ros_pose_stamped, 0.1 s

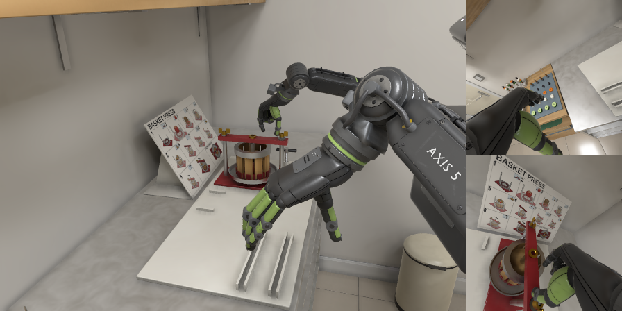R 444 -523 210, 0 1 -100, 75 -66 -1, 30, tips 16 14 125, 15 76 125, 6 44 74, -10 40 64, -21 39 59. L 404 247 318, 0 -1 -100, -100 -1 0, 96, tips 15 12 123, 21 -106 124, 4 -106 125, -13 -107 122, -28 -104 102. Base. Camera 436 693 626, 10 -92 -39, -99 -10 -4
right_pose: {position: {x: 0.4445, y: -0.5233, z: 0.2097}, orientation: {x: -0.911, y: -0.412, z: 0.001, w: 0.004}}
right_gripper: {position: 0.0303}
right_thumb: {thumb_x: 0.0158, thumb_y: 0.0145, thumb_z: 0.1246}
right_index: {index_x: 0.0148, index_y: 0.0757, index_z: 0.1251}
right_middle: {middle_x: 0.0058, middle_y: 0.0437, middle_z: 0.0735}
right_ring: {ring_x: -0.0099, ring_y: 0.0404, ring_z: 0.0643}
right_little: {little_x: -0.0212, little_y: 0.0388, little_z: 0.0586}
left_pose: {position: {x: 0.4044, y: 0.2473, z: 0.3179}, orientation: {x: 0.710, y: -0.704, z: 0.001, w: 0.004}}
left_gripper: {position: 0.0960}
left_thumb: {thumb_x: 0.0151, thumb_y: 0.0120, thumb_z: 0.1231}
left_index: {index_x: 0.0211, index_y: -0.1056, index_z: 0.1242}
left_middle: {middle_x: 0.0040, middle_y: -0.1062, middle_z: 0.1253}
left_ring: {ring_x: -0.0125, ring_y: -0.1069, ring_z: 0.1215}
left_little: {little_x: -0.0281, little_y: -0.1044, little_z: 0.1022}
base: {forward: 0.0000, left: 0.0000, turn_left: 0.000}

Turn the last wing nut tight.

right_pose: {position: {x: 0.4382, y: -0.5408, z: 0.2093}, orientation: {x: -0.911, y: -0.411, z: 0.000, w: 0.002}}
right_gripper: {position: 0.0244}
right_thumb: {thumb_x: 0.0152, thumb_y: 0.0203, thumb_z: 0.1246}
right_index: {index_x: 0.0146, index_y: 0.0758, index_z: 0.1251}
right_middle: {middle_x: 0.0058, middle_y: 0.0439, middle_z: 0.0738}
right_ring: {ring_x: -0.0099, ring_y: 0.0404, ring_z: 0.0656}
right_little: {little_x: -0.0206, little_y: 0.0389, little_z: 0.0593}
left_pose: {position: {x: 0.4052, y: 0.2470, z: 0.3177}, orientation: {x: 0.710, y: -0.704, z: 0.001, w: 0.004}}
base: {forward: 0.0000, left: 0.0001, turn_left: 0.000}
